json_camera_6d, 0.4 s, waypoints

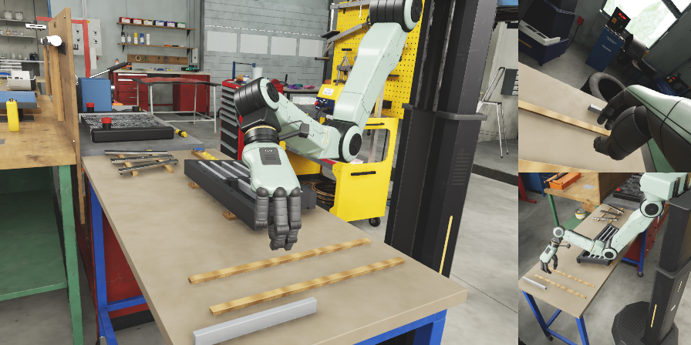R 33 112 723, -4 97 24, 22 24 -94, 25, tips 19 34 149, 31 78 150, 8 77 150, -13 48 80. Base. Camera 398, 5 -96 -28
{"arm": {"position": [0.033, 0.112, 0.723], "rotation": [0.974, -0.019, 0.226, 0.224, 0.243, -0.944], "gripper": 0.025, "thumb": [0.019, 0.034, 0.149], "index": [0.031, 0.078, 0.150], "middle": [0.008, 0.077, 0.150], "ring": [-0.013, 0.048, 0.080]}, "base": [0.000, 0.000, 0.000]}

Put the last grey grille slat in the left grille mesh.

{"arm": {"position": [0.043, 0.172, 0.626], "rotation": [0.880, -0.092, 0.466, 0.474, 0.214, -0.854], "gripper": 0.025, "thumb": [0.020, 0.034, 0.149], "index": [0.031, 0.078, 0.150], "middle": [0.008, 0.078, 0.150], "ring": [-0.013, 0.048, 0.080]}, "base": [0.000, 0.000, 0.001]}
